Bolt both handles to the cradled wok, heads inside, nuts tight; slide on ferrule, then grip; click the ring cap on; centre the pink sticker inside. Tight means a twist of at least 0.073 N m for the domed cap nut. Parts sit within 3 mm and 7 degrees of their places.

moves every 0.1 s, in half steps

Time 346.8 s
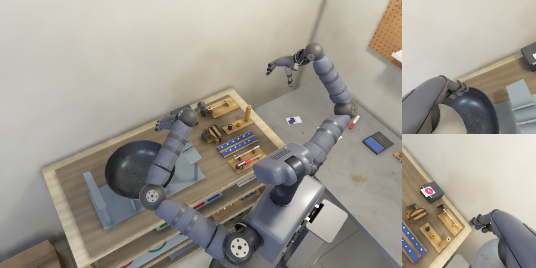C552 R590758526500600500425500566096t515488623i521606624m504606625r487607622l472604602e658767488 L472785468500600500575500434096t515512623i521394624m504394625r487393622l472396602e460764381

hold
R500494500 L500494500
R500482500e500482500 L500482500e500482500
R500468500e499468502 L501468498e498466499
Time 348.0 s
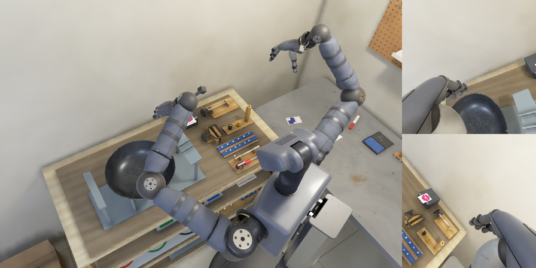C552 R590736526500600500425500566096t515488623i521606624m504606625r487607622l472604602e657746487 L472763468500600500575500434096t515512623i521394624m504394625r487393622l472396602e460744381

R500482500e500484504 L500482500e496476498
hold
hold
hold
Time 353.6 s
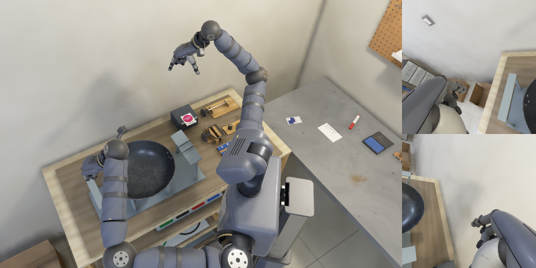C552 R486735514500600500402500521072t515488623i515606624m506544574r490540566l479539559e562745514 L412763405500600500598500479072t515512623i515394624m506457574r490460566l479461560e445741322

L508496501 B500500443
B500500437
R500500500 B500500432
B500500428
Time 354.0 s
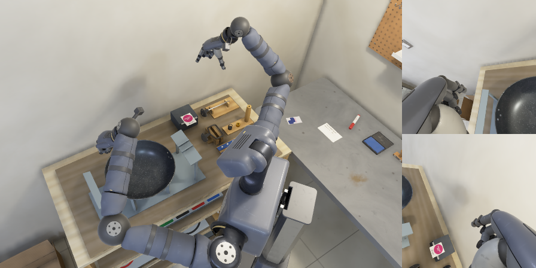C552 R515735524500600500408500539072t515488623i515606624m506544574r490540566l479539559e587745510 L421762433500600500592500461072t515512623i515394624m506457574r490460566l479461560e437741343

B500500424
B500500421
R505500498 B500500419
B500500418
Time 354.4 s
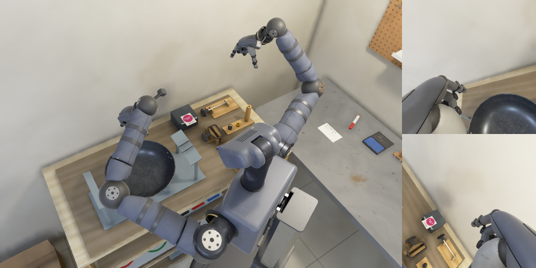C552 R552735529500600500420500560072t515488623i515606624m506544574r490540566l479539559e618745498 L438762462500600500580500440072t515512623i515394624m506457574r490460566l479461560e433741371

L500500500 B500500418
B500500419
B500500421
B500500424
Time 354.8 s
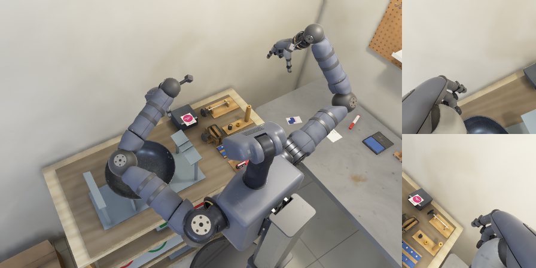C552 R589735524500600500437500578072t515488623i515606624m506544574r490540566l479539559e646745478 L463762488500600500563500422072t515512623i515394624m506457574r490460566l479461560e435741401

B500500428
R498498499 B500500433
B500500439
B500500446
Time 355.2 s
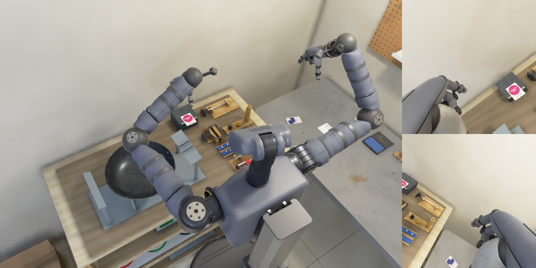C552 R617735515500600500454500589072t515488623i515606624m506544574r490540566l479539559e665745457 L487762503500600500546500411072t515512623i515394624m506457574r490460566l479461560e443741425

B500500452
L496500498 B500500460
R497500501 B500500468
R496500500 B500500476
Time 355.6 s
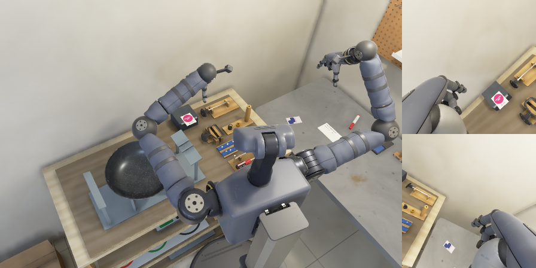C552 R633735506500600500464500593072t515488623i515606624m506544574r490540566l479539559e674745442 L501762510500600500536500407072t515512623i515394624m506457574r490460566l479461560e450741438

B500500485
R496498500 L496500498 B500500494
hold
hold
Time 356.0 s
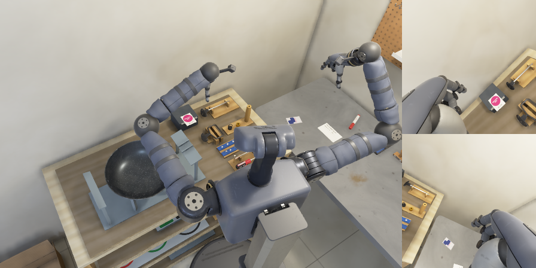C552 R635735505500600500466500594072t515488623i515606624m506544574r490540566l479539559e676744439 L504762511500600500534500406072t515512623i515394624m506457574r490460566l479461560e451741441

hold
hold
hold
L509522500500508500500t500493502i500507502
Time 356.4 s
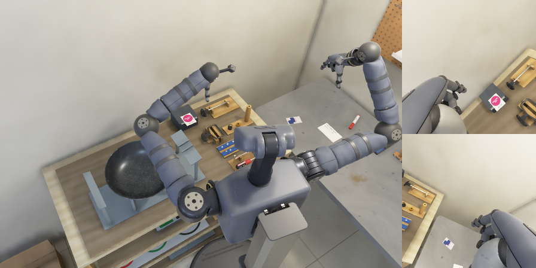C552 R635735505500600500466500594072t515488623i515606624m506544574r490540566l479539559e676744439 L504763511500600500534500406071t515512623i515395624m506457574r490460566l479461560e451741441

L519548502500516500500t500488501i500511501
L529574504500524500500t500489501i500511501
L539594506500530500500t500490499i500512495
L543604506500534500500t500491494i500512488
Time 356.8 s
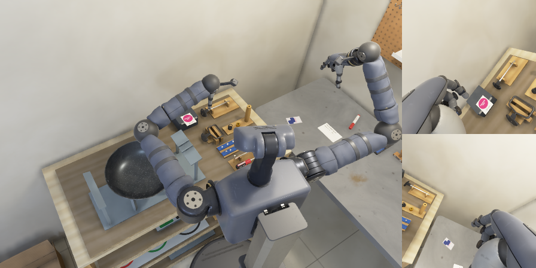C552 R634735505500600500466500594072t515488623i515606624m506544574r490540566l479539559e676744439 L511780512500600500515500401048t515498624i515412623m506457574r490460566l479461560e450750442

L544604504500534500500t500489488i501513483e498558505
L544604504501534498500t501489483i501510487e500556504
L543604506501534498500t501490487i501510494e505558504
L541604505500534500500t501488493i501510499e507562503
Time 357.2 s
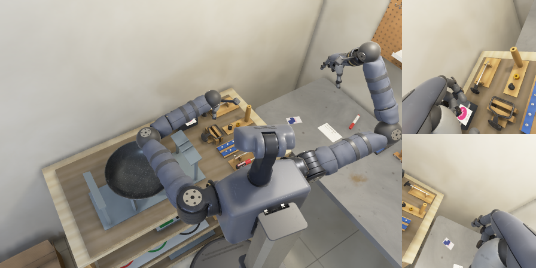C552 R635735505500600500466500594072t515488623i515606624m506544574r490540566l479539559e676744439 L520803513500600500489500401026t517483607i517427608m506457574r490460566l479461560e450763443

L541604505500534500500t500490498i501511500e510558502
L543604506501534498500t501489500i501505500
L543602506501534498500t500496500i500501499
L541602505500534500500t500497498i501507497m500500499r500500498l500500499
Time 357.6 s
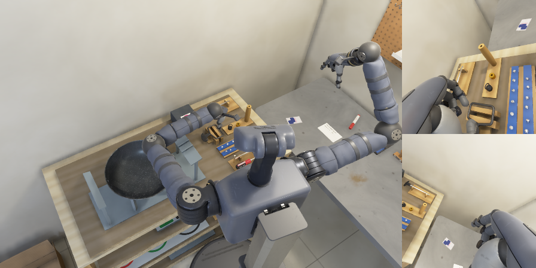C552 R635735505500600500466500594072t515488623i515606624m506544574r490540566l479539559e676744439 L530826515500600500463499407012t517472607i518434607m506457574r490460566l479461560e454776444

L542602504500534500500t500503499i500502500m500499500r500500499l500500499
L541604505501534498500t501499500r500500501l500500501e533548504
L541602505501532498500t501493498i501506498m501500500r500500499l501500500e538544504
L531592505503524499500t502482493i503517491m500500497r500500497l500500498
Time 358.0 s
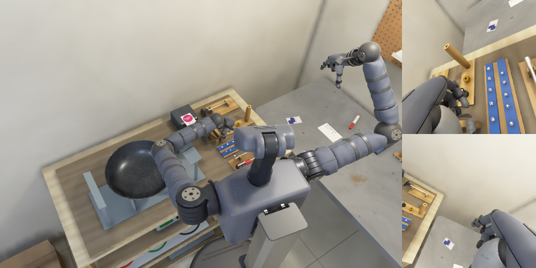C552 R635735505500600500466500594072t515488623i515606624m506544574r490540566l479539559e676744439 L539848516500600499442499419005t518469605i518440606m506456573r490460565l479461559e462787445

L521578503502516501500t500498500i500501500m500500501r500500499l500500499
L508556501500508500500t499505503i498492504r500500501l500500501
L503536499m500500502r500500502
L498518499i499495502
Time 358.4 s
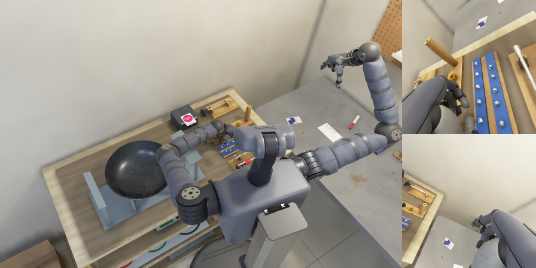C552 R635735505500600500466500594072t515488623i515606624m506544574r490540566l479539559e676744439 L541859516500600499437499422008t517469606i518437608m506456574r490460566l479461559e467794445

hold
hold
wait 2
L500500500e498488504
Le498472510
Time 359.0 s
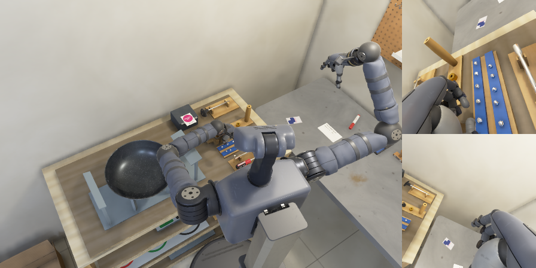C552 R635735505500600500466500594072t515488623i515606624m506544574r490540566l479539559e676744439 L541859516500600500438500422009t517470606i518436608m506456574r490460566l479461560e467793445

Le502460516
Le501462513
hold
hold
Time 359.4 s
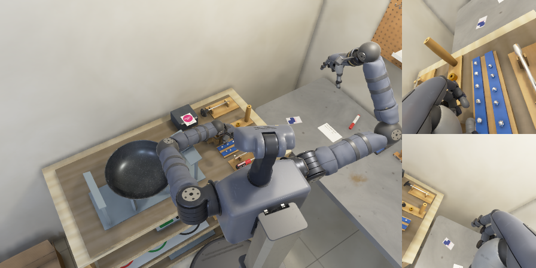C552 R635735505500600500466500594072t515488623i515606624m506544574r490540566l479539559e676744439 L541859516500600500438500422009t517470606i518436608m506456574r490460566l479461560e467787448

hold
L496512498e502500501
L496526498
L498534499
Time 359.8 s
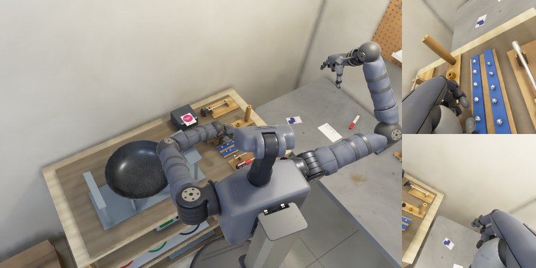C552 R635735505500600500466500594072t515488623i515606624m506544574r490540566l479539559e676744439 L540862516500600500438500422009t517470606i518436608m506456574r490460566l479461560e468787448

L498534499
L498522499
L498512499
L500504500
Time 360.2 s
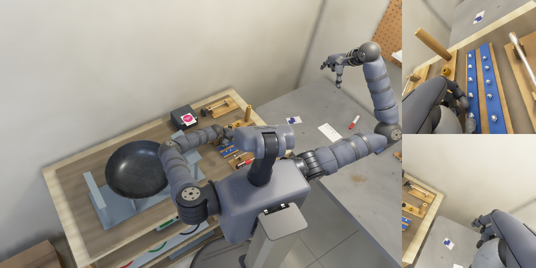C552 R635735505500600500466500594072t515488623i515606624m506544574r490540566l479539559e676744439 L540867516500600500438500422009t517470606i518436608m506456574r490460566l479461560e469790447

hold
hold
hold
Lt501495500i501505500
hold
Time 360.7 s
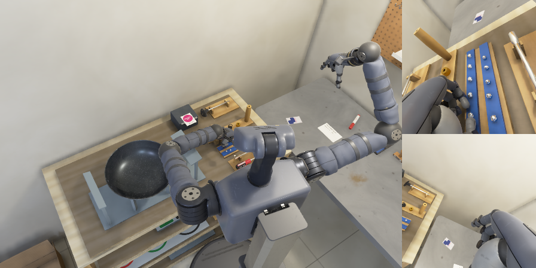C552 R635735505500600500466500594072t515488623i515606624m506544574r490540566l479539559e676744439 L540867516500600500438500422005t518468607i518438608m506457574r490460566l479461560e469791447

Lt500496500i500505500
Li500505500
Lt500499500i501505500
Lt500498500i501505500
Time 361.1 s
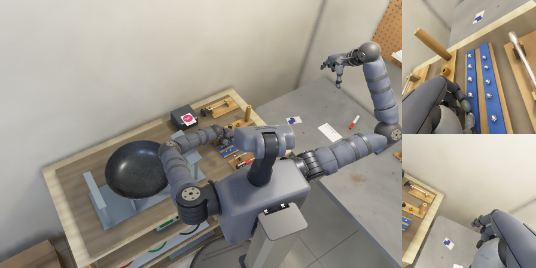C552 R635735505500600500466500594072t515488623i515606624m506544574r490540566l479539559e676744439 L540867516500600500438500422000t518465607i519445608m506457574r490460566l479461560e469791447

Lt500497500i501505500
Lt500499500
Lt500499498i500502498m500500499r500500499l500500499
Lm500500497r500500497l500500498
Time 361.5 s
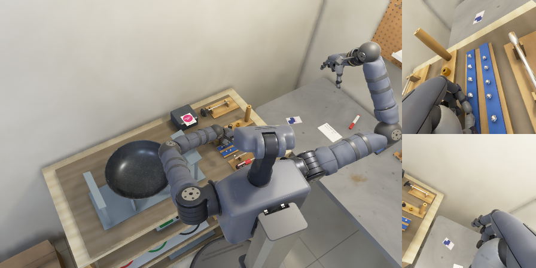C552 R635735505500600500466500594072t515488623i515606624m506544574r490540566l479539559e676744439 L540867516500600500438500422000t517465606i519447608m506457574r490460565l479461559e469791447

Lt500496498i500504498l500500497
Lm500500497r500500497
Lm500500497r500500497l501499498
hold
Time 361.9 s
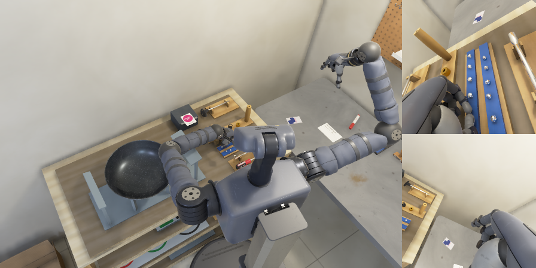C552 R635735505500600500466500594072t515488623i515606624m506544574r490540566l479539559e676744439 L540867516500600500438500422000t517464606i519447609m506456570r490460561l479460556e469791447

Lm500500497r500499498l500499498
Lt501495498i501505497
L498498499m500500498r500499498l500500498
hold
L498496499
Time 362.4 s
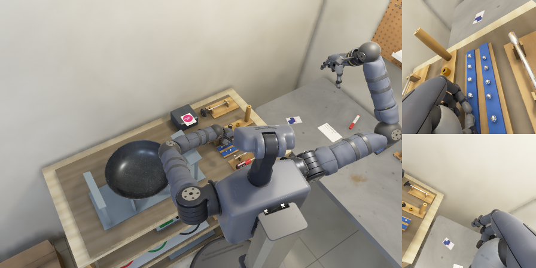C552 R635735505500600500466500594072t515488623i515606624m506544574r490540566l479539559e676744439 L540867516500600500438500422000t517464607i519447609m507456567r490459559l479460554e469790447

L500496500
hold
hold
hold
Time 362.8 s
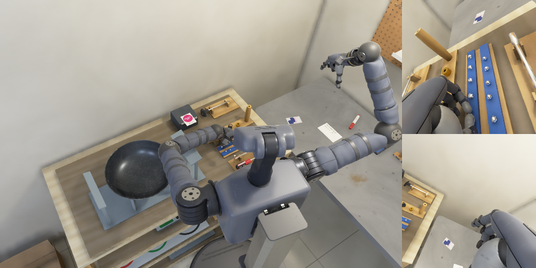C552 R635735505500600500466500594072t515488623i515606624m506544574r490540566l479539559e676744439 L540867516500600500438500422000t517464607i519447609m507456567r490459559l479460553e469790447

L500500500t500498499i500502498
L500502500t500500499i500501500
L497504501t500502500i500498500
Lt500503500i500497500
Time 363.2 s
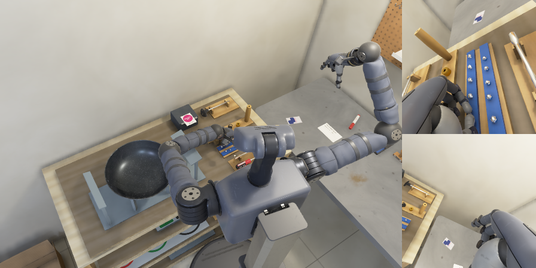C552 R635735505500600500466500594072t515488623i515606624m506544574r490540566l479539559e676744439 L540867516500600500438500422000t517465606i519447609m507456567r490459559l479460553e469791447

L497502501t500504501i499495500
Lt500505501i499491500m500500502r500500502l500500502
Lt500502500r500500503l501502503
Lm500500502r500500504
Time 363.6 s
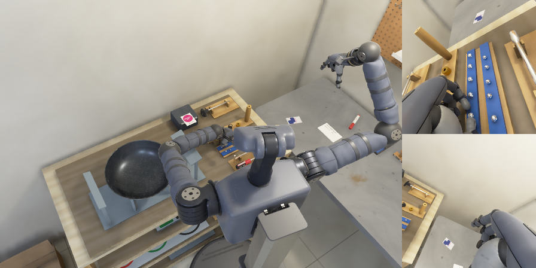C552 R635735505500600500466500594072t515488623i515606624m506544574r490540566l479539559e676744439 L540868516500600500438500422007t517470607i518438609m507456568r490459561l479460555e469791447

Li500499499m500500505r499499503l501501503
Lm500500505r500500502l500500502
Lt500496500i500505500m500500505r500501503l500499503
Lt500495500
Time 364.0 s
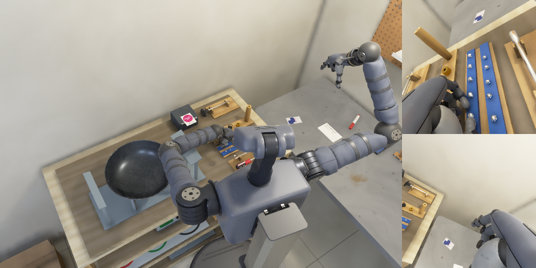C552 R635735505500600500466500594072t515488623i515606624m506544574r490540566l479539559e676744439 L540868516500600500438500422006t517468607i518438608m507457573r490459564l479461558e469791447

Li500505500
Li501506500
Lt500503500i501506500
Li501506500
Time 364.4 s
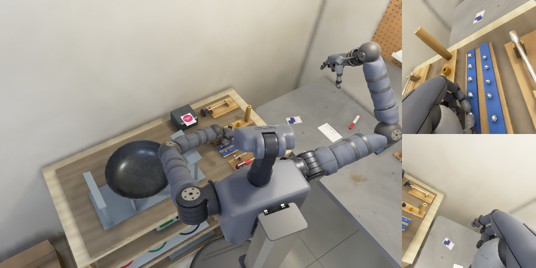C552 R635735505500600500466500594072t515488623i515606624m506544574r490540566l479539559e676744439 L540867516500600500438500422000t517465607i519445609m507457575r490460566l479461560e469791447

Lt500500499i500501499m500500499
Lt500496499i500502498m500500497r500500498l500500498
Lr500500497l500500497
Lm500500497
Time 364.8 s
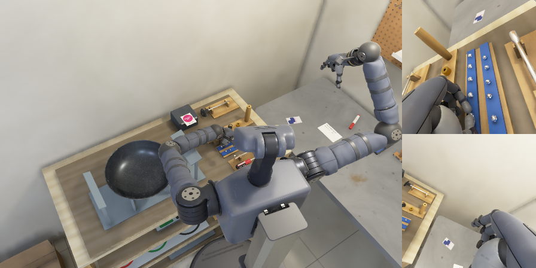C552 R635735505500600500466500594072t515488623i515606624m506544574r490540566l479539559e676744439 L540868516500600500438500422000t517465606i519447608m507457572r490460564l479461558e469791447

Li501503499m500500497r500500497l500500498
Lm500500497l500499498
Lm500500497r500499498
hold
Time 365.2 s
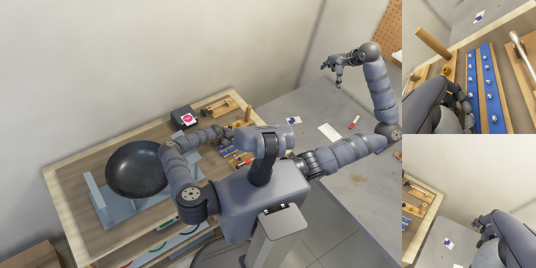C552 R635735505500600500466500594072t515488623i515606624m506544574r490540566l479539559e676744439 L540867516500600500438500422000t517465606i520447608m507456569r490460561l478460555e469791447

hold
L500498500t501495498i500504498m500500499r499499498l500500499
Lm500499498l500500498
L500496500t501495498i501505498r500499498l500499498
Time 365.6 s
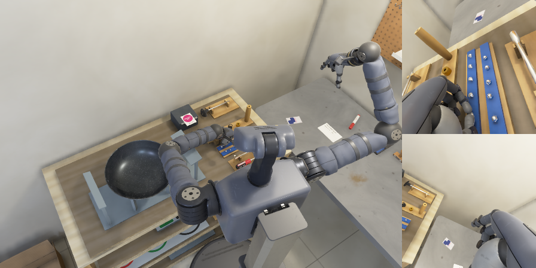C552 R635735505500600500466500594072t515488623i515606624m506544574r490540566l479539559e676744439 L540867516500600500438500422000t517464606i519447608m507456567r490458559l478460554e469791447

L500496500i501505497m500499498r500499498
L500496500t501494497i501506496m500500498r500499498l501499498
Lm500500498r500499498
hold
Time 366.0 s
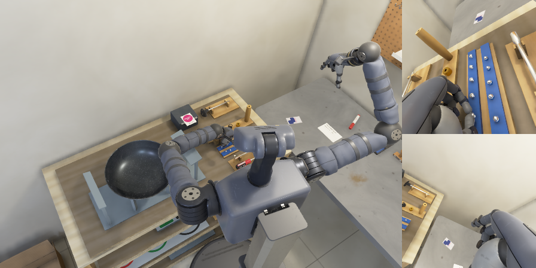C552 R635735505500600500466500594072t515488623i515606624m506544574r490540566l479539559e676744439 L539867516500600500438500422000t517464607i519448608m507455564r490457557l479458552e469790447

hold
hold
L501496498
L500494500
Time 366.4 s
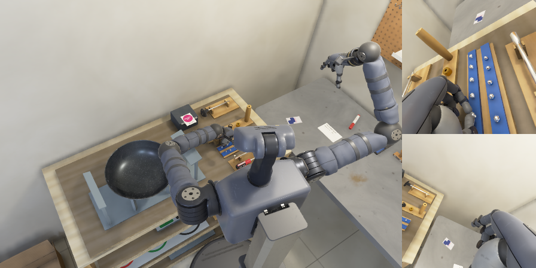C552 R635735505500600500466500594072t515488623i515606624m506544574r490540566l479539559e676744439 L540867516500600500438500422000t517464606i519447608m507455564r490457557l479458552e469790447

L500488500
L498478499
L496456498
L491436496498494499500e476456505
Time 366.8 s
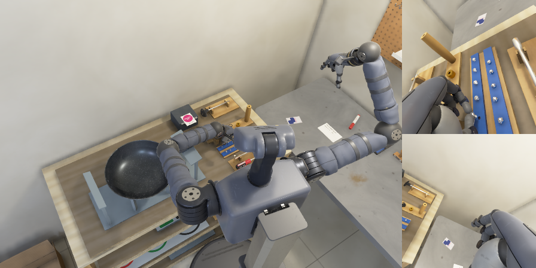C552 R635735505500600500466500594072t515488623i515606624m506544574r490540566l479539559e676744439 L539861516500600500438500422000t517464606i519447608m507455564r490457557l479458552e467787447

L472426485491480496500
L447426472483464494500
L430426462477454492500
L422428458474448490500
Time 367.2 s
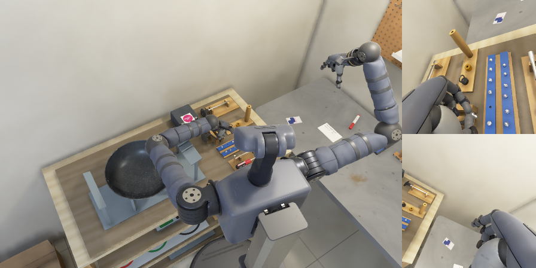C552 R635735505500600500466500594072t515488623i515606624m506544574r490540566l479539559e676744439 L530845511505599490458493410000t517464606i519447608m507455564r490457557l479458552e455777444

L419434457473446488500e428462461
L419438457476444485500e428464455
L419442457477444483500e426468445
L418446454478446481500
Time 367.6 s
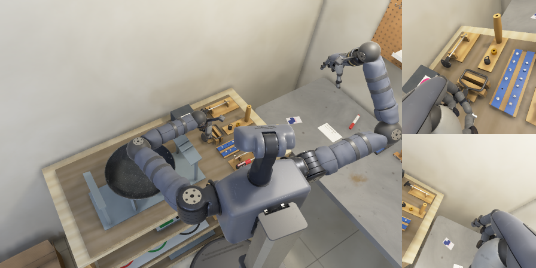C552 R635735505500600500466500594072t515488623i515606624m506544574r490540566l479539559e676744439 L513831501523595479496479402000t517464606i519447608m507455564r490457556l479458552e439770434

L416452453479446478500
L416460453483446475500
L417468451486446474500
L417474451487446475500e443494408
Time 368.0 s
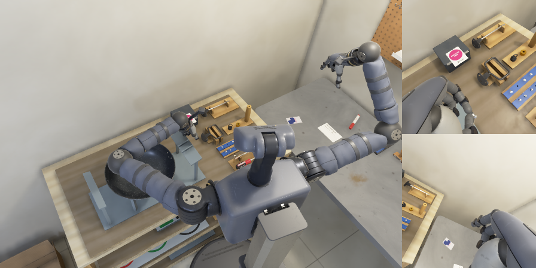C552 R634735505500600500466500594072t515488623i515606624m506544574r490540566l479539559e676744439 L496822491548586483529465411000t517464606i519447608m507455564r490457556l479458552e424768417

L419482450492446474500e447494399
L419486450494446473500
L420494449498446471500
L421500447502446472500
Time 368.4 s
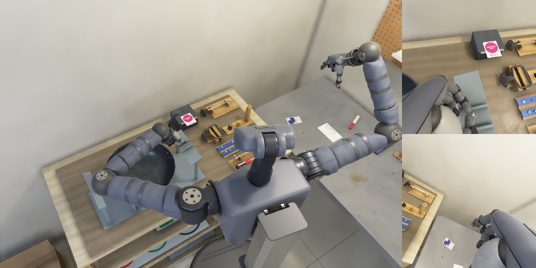C552 R635735505500600500466500594072t515488623i515606624m506544574r490540566l479539559e676744439 L479818481568573504554453430000t517464606i519447608m507455564r490457556l479458552e414768394

L421506447503446473500
L423510448506446472500
L425514448510446474500
L428518450513448477500
